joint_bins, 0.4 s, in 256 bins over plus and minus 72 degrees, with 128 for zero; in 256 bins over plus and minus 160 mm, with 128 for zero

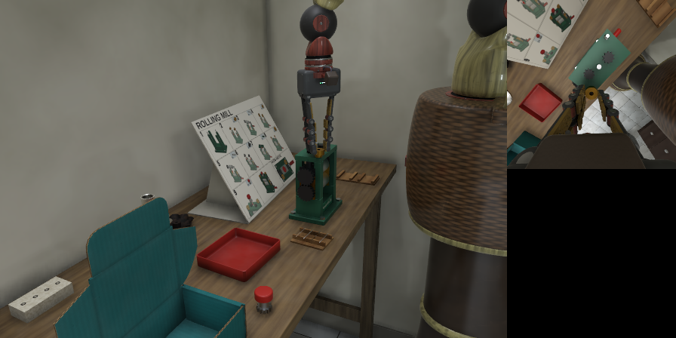R joints -33 9 33 116 2 22 76, 368 229 211, -2 0 -100, -71 -71 1, 26. Torso joints 391. Camera -4 1128 490, 50 -80 -33, -85 -52 -5

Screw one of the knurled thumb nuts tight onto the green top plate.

128 127 129 128 128 127 216 29 128
